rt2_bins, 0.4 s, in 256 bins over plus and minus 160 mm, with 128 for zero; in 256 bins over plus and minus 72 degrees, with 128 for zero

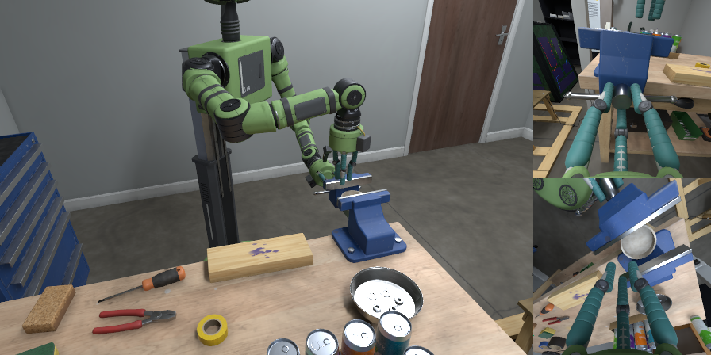R 549 -222 1041, 0 0 -100, 71 71 0, 23. L 499 -118 927, 71 -71 -1, -58 -59 55, 30. Camera 817 -1022 1519, -47 73 -49, 86 52 -5

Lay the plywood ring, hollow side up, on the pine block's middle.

0 128 128 128 128 128 128 199 127 128 128 118 138 127 255
